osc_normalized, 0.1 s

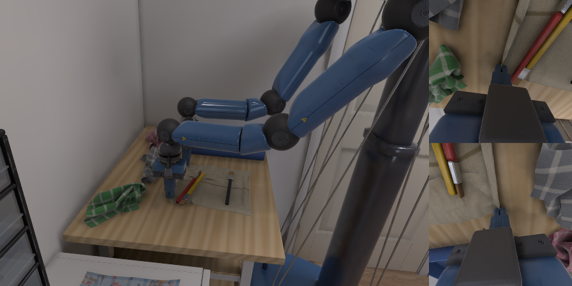R 551 -143 19, 0 0 -100, 99 -11 0, 1. L 586 69 19, 0 -1 -100, -99 11 0, 2. Base. Camera 480 828 583, -3 -90 -44, -100 0 6

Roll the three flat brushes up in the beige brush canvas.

[0.000, 0.000, 0.000, 0.000, 0.000, 0.000, 1.00, 0.003, -0.004, -0.015, 0.000, 0.000, 0.000, 1.00, 0.000, 0.000, 0.000]
